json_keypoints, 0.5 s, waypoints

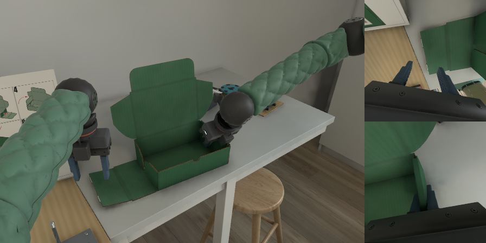R 747 -48 20, 51 -15 -85, -28 -96 0, 9. L 820 319 75, -1 0 -100, -65 -76 0, 60. Base. Camera 270 556 567, 60 -61 -52, -71 -70 0
{"right": {"points": [685.4, -29.8, 121.9, 750.8, -33.7, 20.3, 742.6, -61.8, 20.3]}, "left": {"points": [820.6, 319.1, 194.6, 793.8, 289.0, 74.7, 846.0, 349.5, 74.5]}, "base": [0.0, 0.0, 0.000]}

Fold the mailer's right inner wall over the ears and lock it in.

{"right": {"points": [683.7, -30.1, 110.5, 753.3, -36.3, 12.1, 746.0, -62.1, 12.2]}, "left": {"points": [843.6, 358.8, 139.2, 831.9, 320.5, 19.2, 853.9, 397.4, 19.2]}}
